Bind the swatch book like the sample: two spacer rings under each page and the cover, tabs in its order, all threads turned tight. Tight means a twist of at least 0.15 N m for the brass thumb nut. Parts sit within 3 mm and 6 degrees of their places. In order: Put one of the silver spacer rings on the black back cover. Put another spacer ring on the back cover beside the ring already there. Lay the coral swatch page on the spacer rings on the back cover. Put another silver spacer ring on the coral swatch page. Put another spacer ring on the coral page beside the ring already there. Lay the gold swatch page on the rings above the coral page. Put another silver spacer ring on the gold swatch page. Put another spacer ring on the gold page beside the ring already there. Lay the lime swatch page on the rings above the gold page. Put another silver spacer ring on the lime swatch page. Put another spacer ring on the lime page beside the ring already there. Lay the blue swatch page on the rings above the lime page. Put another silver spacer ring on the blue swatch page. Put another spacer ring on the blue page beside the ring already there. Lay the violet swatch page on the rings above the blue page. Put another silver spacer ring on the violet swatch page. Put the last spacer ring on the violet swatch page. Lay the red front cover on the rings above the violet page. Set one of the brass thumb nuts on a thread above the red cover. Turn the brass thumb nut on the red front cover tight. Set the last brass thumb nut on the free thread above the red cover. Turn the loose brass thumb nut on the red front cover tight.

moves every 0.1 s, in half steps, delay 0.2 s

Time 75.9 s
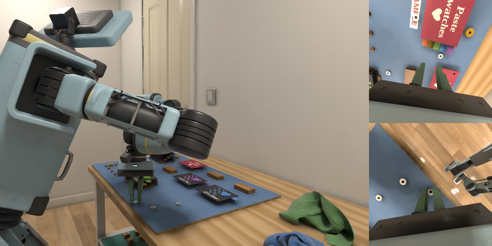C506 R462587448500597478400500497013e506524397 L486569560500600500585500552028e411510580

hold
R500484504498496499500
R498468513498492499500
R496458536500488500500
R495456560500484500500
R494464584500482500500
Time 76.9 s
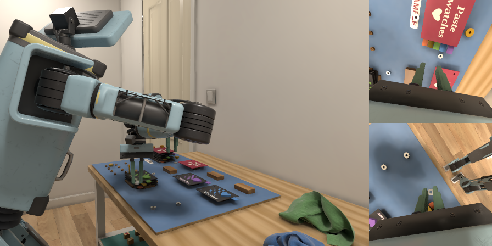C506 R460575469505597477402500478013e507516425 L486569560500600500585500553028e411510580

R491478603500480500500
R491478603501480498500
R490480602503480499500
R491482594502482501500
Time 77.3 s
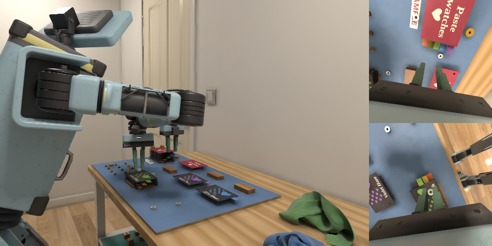C506 R458570492508597478407499464013e500511445 L486569559500600500585500552028e411510580

R494486580500482500500
R496496558500486500500
R497506538503490499500
R499510520503494499500
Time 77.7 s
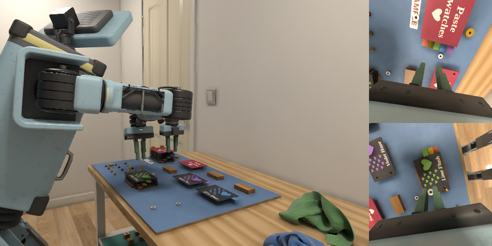C506 R456567511511597479413499451013e492509458 L486569560500600500585500552028e411510580

R501508507500496500500
hold
hold
hold
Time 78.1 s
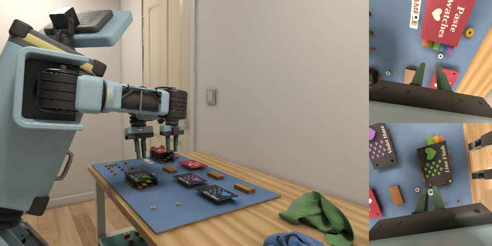C506 R456568515512597480415500448013e491509460 L486569559500600500585500552028e411510580

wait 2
R505504494
R509508487
R506510487
R504510493
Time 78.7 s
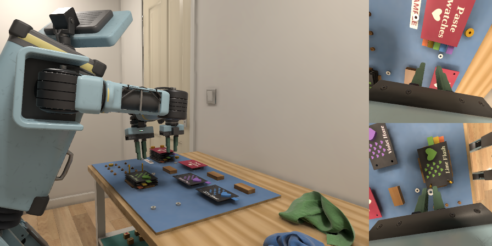C506 R457569513512597480415500448013e492510459 L486569560500600500585500552028e411510580

R504512497
R503512499
R500512500
R500512500
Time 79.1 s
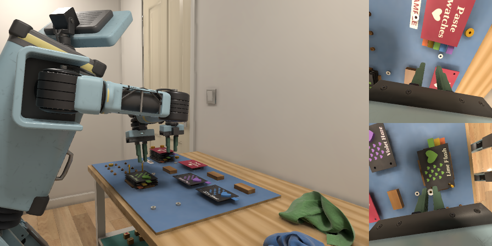C506 R458572512512597480415500448013e492511458 L486569560500600500585500553028e411510580

R500518500e499502502
R500524500
R500530500
R500542500
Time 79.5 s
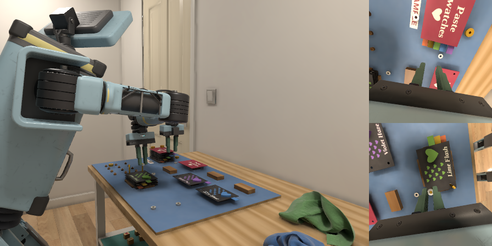C506 R458574512512597480415500448013e492512458 L486569559500600500585500552028e411510580

R500524500
R500510500500500500515
hold
hold
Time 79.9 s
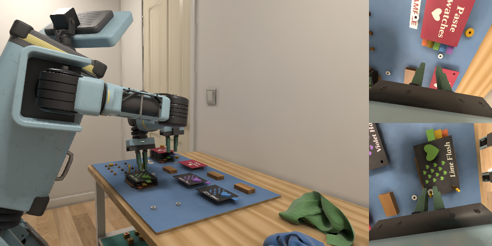C506 R458580512512597480415500448015e492515458 L486569560500600500585500552028e411510580

hold
hold
hold
R507490495502500501500 L504510506506500505500
R520478487504500502500 L508520515512500508500e522494482
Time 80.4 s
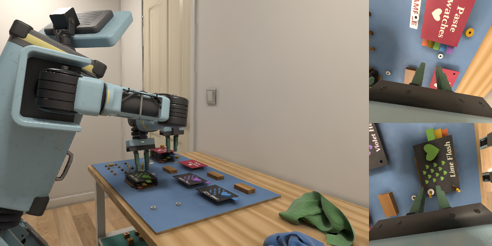C506 R458580512512597480415500448028e491515458 L486569560500600500585500552028e411510580

R543478472505500503500 L512526521517500511500
R564484460505500503500 L514528527522500513500
R578490451507500504500 L512532526524502514500
R585492446507500504540 L511530523524502514500
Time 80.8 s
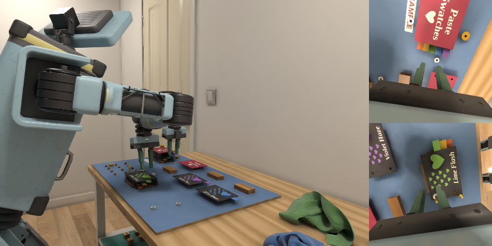C506 R466576507510598483415500448028e498513448 L488574564492599512585500553028e417510574

R587494442505500503540e539484408 L508528520519500512500
R587494442505500503540e532484409 L505524512514500507500
R586494444506500505540e525486410 L501518507509500504500
R587494445506502505539 L501510503504500502500
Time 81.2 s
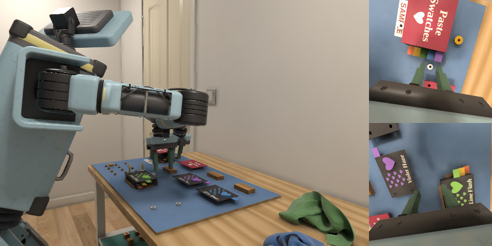C506 R485575495507599489415500448066e507510428 L490581568484595526585500552028e424513567

R586494444505500503500 L501502503502500501500
R587496442505500503500
R586498444507500504500
R585502446507500504500
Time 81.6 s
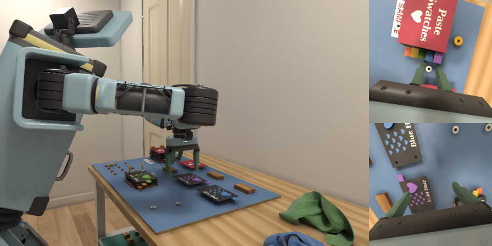C506 R505574482504600493415500448105e510508409 L490582568483595528585500552028e425513565

R575516452505500503500
R559530462505500503500e495508464
R536536477505500503500e495508478 L500500500
R516534490
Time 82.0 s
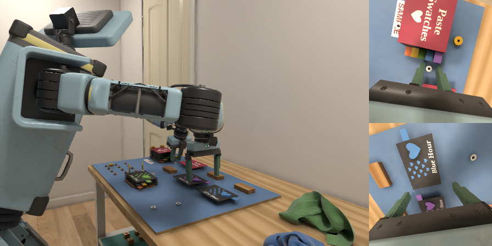C506 R521577472501600498415500448105e509509397 L490582568483595528585500552028e425513565

R506524496502502501500
R502512501
hold
hold
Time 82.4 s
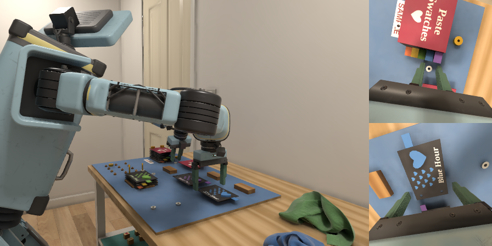C506 R523582470500600500414500448105e508511396 L490582568483595528585500552028e425513565

R500500500
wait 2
R500512500500498500500 L499510497
R500520500500498500490 L497518496500500500493
R500516500500498500500 L499514497
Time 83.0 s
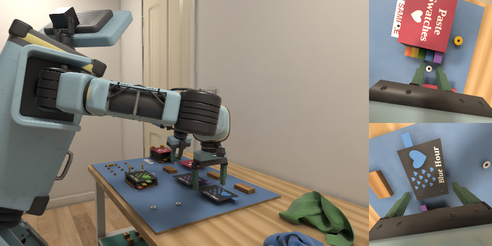C506 R523583471500600500415500448105e508512396 L490583568483595528585500552028e425514565

R500506500 L500506500
hold
hold
R500500500500500500483 L500500500500500500479
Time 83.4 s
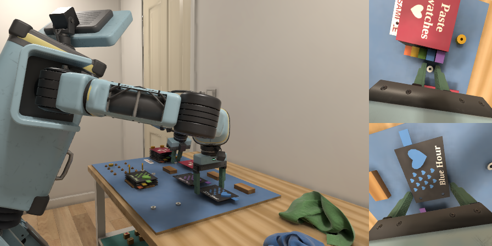C506 R523585470500600500415500447095e508513396 L490585568483595528585500552021e425515565

hold
hold
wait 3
L497484496
L495468488
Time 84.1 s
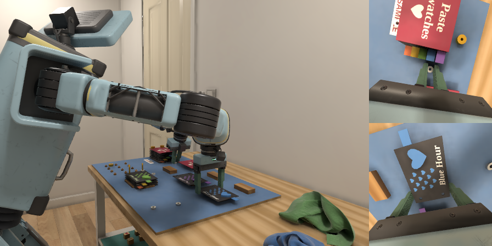C506 R523585470500600500415500447087e508513396 L490585568483595528585500552014e425515565

L481458471
L467460450
L456466431e483480525
L447476418e486486520
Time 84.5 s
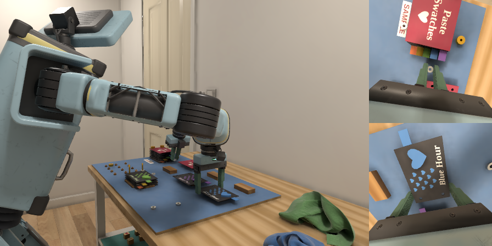C506 R523585470500600500415500447087e508513396 L487578563483594528585500552014e422511569

L443482412e489492513
L443482412497498501500e496496504
L443482412e500498500
L443482412e504496496
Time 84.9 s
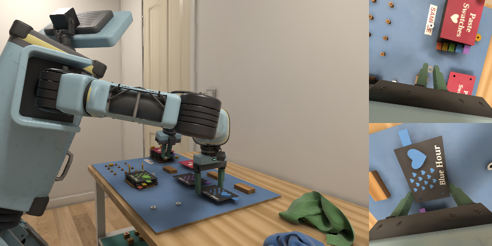C506 R523585470500600500415500447087e508513396 L475572546483594529585499552014e420508572

L442482409e516478486
L446480411e521468479
L444480410e527462473
L443482412e526470470
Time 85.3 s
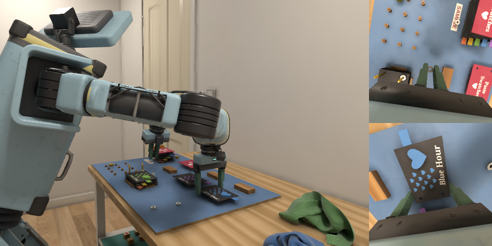C506 R523585471500600500415500447087e508513396 L462568527483594528585499552014e423505569

L448486421e525488468
L458490432e521498470
L467500450
L478506467
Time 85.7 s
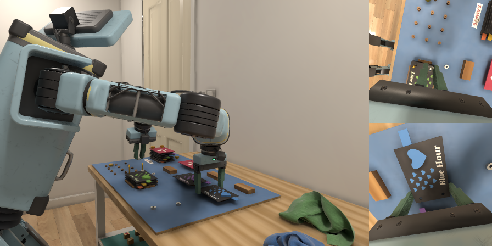C506 R523585470500600500415500447087e508513396 L451565509483594528585499552014e428501562

L488510483
L496508494498500499500
hold
hold
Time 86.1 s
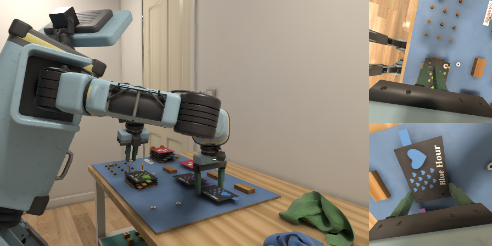C506 R523585470500600500415500447087e508513396 L446566503483594528585500552014e430502560

hold
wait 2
L496504509
L490508515
L491510513
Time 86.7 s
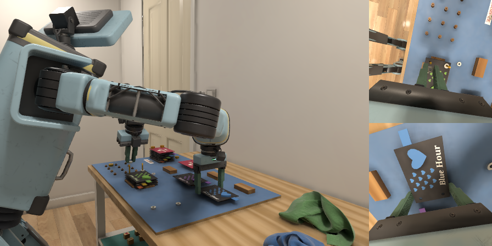C506 R523585470500600500415500447087e508513396 L446566503483595528585500552014e429503561

L494510508
L497510505
L499512502
L500512500
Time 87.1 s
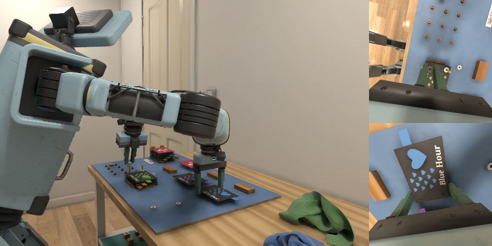C506 R523585470500600500415500447087e508513396 L445569506483595528585500552014e428504563

L500514500
L500518500
L500524500
L500528500
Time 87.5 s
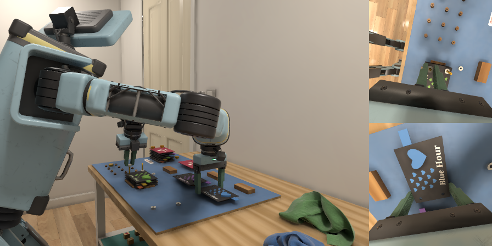C506 R523585470500600500415500447087e508513396 L445571506483595528585500552014e428506562

L500528500
L500520500
L500512500500500500514
hold
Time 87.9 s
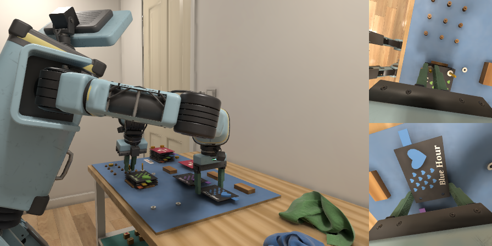C506 R523585470500600500415500447087e508513396 L445577506483595528585500552014e428509562

hold
hold
hold
hold
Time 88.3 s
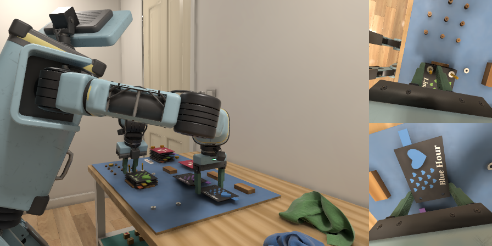C506 R523585470500600500415500447087e508513396 L445578506483595528585500552028e428509562

R494488504 L499488502
R482476509 L500474504
R460472518 L503464517
R437476527 L507464530
R425480534 L509472545499492497500
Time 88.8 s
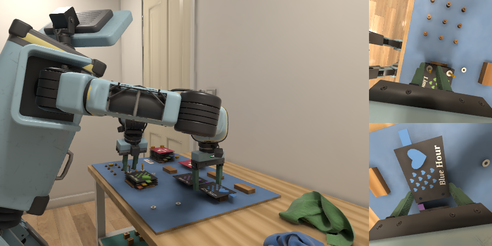C506 R518582472500600500415500447087e508512397 L445573508483595528585500552028e427507564

R420482536e506494534 L511482555499484497500e469478540
R420484536 L512494557498478495500
R418484535 L513500560497472492500
R419482538 L511506559497468492500
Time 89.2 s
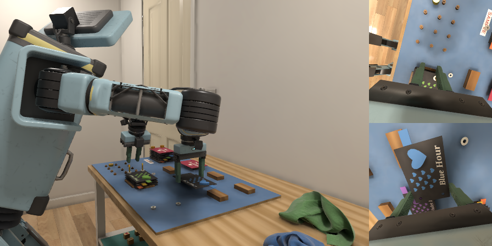C506 R501577480500600500415500447087e509511404 L447569518483595525579498561028e421503572

R419482538 L511508559497466492500
R420484536 L511508559497466492500
R418484535e494496562 L513508560498466490500
R418484535e491494567 L513510560498466490500
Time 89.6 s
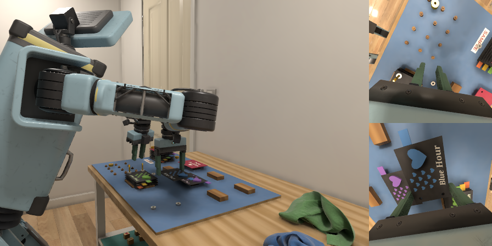C506 R483574488500600500415500447087e509511415 L450570531483597518561496579028e411503581

R420484536 L511508559497466492500
R422486535 L511508559497466492500
R431490531 L511508559498466490500
R449500522 L512510557496466489500e461500521
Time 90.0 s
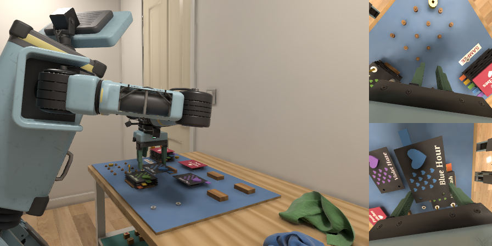C506 R466570496500600500415500447087e506511430 L453572544486598512538494592028e402505587

R466508514 L511508559495466491500
R483508507 L513508560497466492500
R494506504 L512510557497466492500
L512508557498466490500
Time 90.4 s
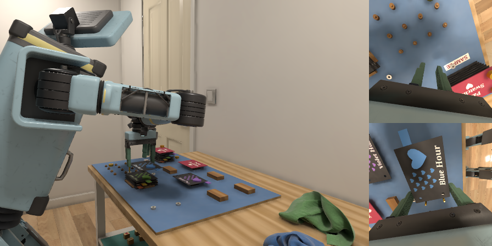C506 R457571499500600500415500447087e504512437 L456574557490599506512496599028e394505591

R500502500500498500500 L510512556498466490500
L507520553497468492500
L509526545497470492500
L506526528499476493500
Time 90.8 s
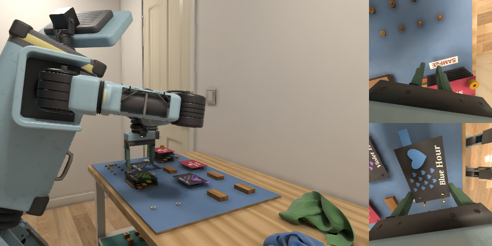C506 R457571500500600500416500447087e503513437 L458577569496600501486498599028e388508593

L502526514500482496500
L500518504499490497500
L499508502501496498500
L502502501501498498500
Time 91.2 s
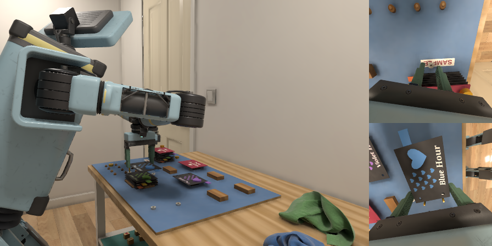C506 R457571500500600500416500447087e503513437 L459582573499600500472500596028e386511593

hold
hold
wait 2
R494500513500502500500 L500508500e503496499
R487502522 L499516502500500500493
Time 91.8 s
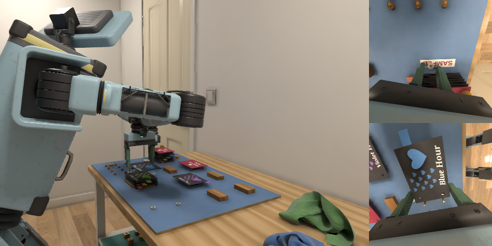C506 R457571500500600500415500447087e503513437 L459583574500600500471500596028e386511593

R482504527500502500500 L499514502
R482506527 L500508500500500500473
R488506521
R493506510500502500500 L500500500
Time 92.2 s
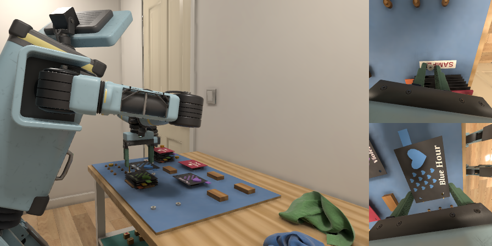C506 R454572504500600500415500448087e501513443 L459585574500600500471500596015e387511593

R496506504
R499508502
R500510500
R500512500
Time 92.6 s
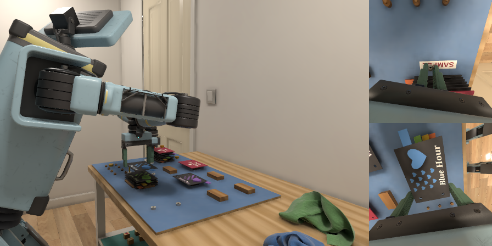C506 R453573507500600500414500449087e500514445 L459585574500600500471500596013e387511593

R500514500
R500514500
R500508500
hold
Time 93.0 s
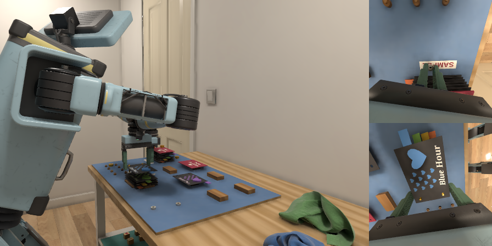C506 R453576507500600500414500449087e499516445 L459585574500600500471500596013e386511593

hold
R500512500
R501522498
R500522500
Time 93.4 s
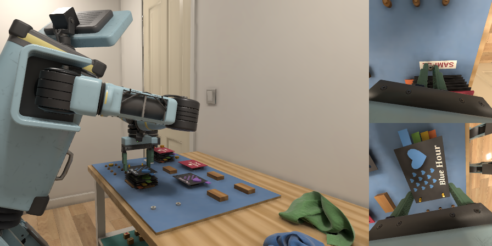C506 R453577507500600500414500449087e499517445 L459585574500600500471500596013e386511593

R502514501500500500513
R500506500
hold
hold
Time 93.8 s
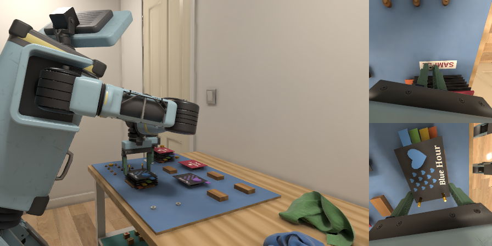C506 R453581507500600500414500448100e499519445 L459585574500600500471500596013e386511593

R500500500
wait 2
R502484496 L500488491500508500500
R506468492 L501474480500516500500
R520458474 L502468456500524500500
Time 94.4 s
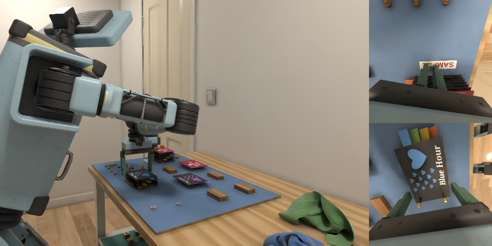C506 R453580506500600500414500448100e499518444 L459584573500600500474500596013e386511593

R533460452e529468450 L500470433499530502500
R549476433 L501470416499534502500
R557494421500500500460 L503472408500536500500e535486488
R559506417500500500460 L503474408498536499500e539486484
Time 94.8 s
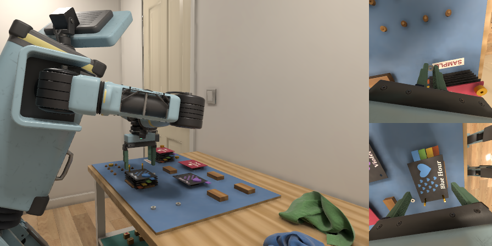C506 R460572497500600500414500448100e505512434 L459578560500600500495500600013e390508592

R559510417500500500460 L501474409497536501500e543490481
R558512419500500500460 L501474409500536500500e547490477
R560514418498500499460 L502474405500536500500e552490472
R560512418498500499472 L504472406498534499500e554490468
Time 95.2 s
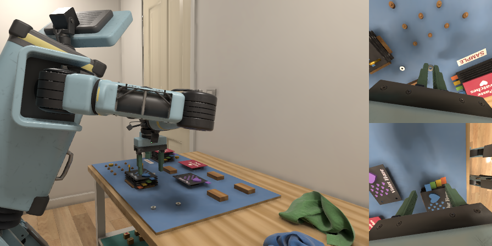C506 R473574479500600501414500448056e509512410 L459572540500600500523500597013e399506588

R557514417 L501476409499534502500e554492467
R559512417 L500478415499534502500e551492465
R560512420 L500482424500532500500e547492463
R553520428 L502492443500526500500
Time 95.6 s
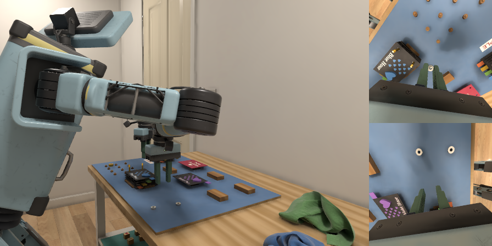C506 R486577461500600500414500448028e507510387 L459567520500600500548500588013e411504580

R544528439 L501504462498520499500
R528530461 L501508480498512499500
R513528482
R505520494 L500504500
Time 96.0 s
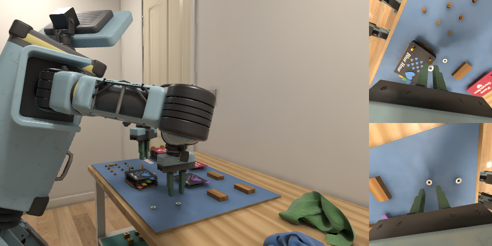C506 R496582447500600500414500448028e502510372 L459566511500600500561500579013e417504576

R501510498
hold
hold
hold
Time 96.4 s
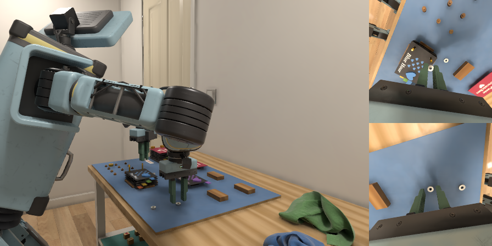C506 R496585447500600500414500448028e501511372 L459567511500600500561500579013e417504575

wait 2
R500510500 L493508505
R500518500500500500493 L487516509
R499516502 L490518506
R499506502500500500473 L496514503
R500502500 L500512500
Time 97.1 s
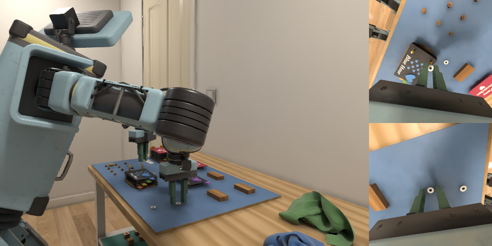C506 R496587447500600500414500449021e501512372 L457569512500600500561500579013e415506577

L500516500
L500524500
L500528500
L500524500
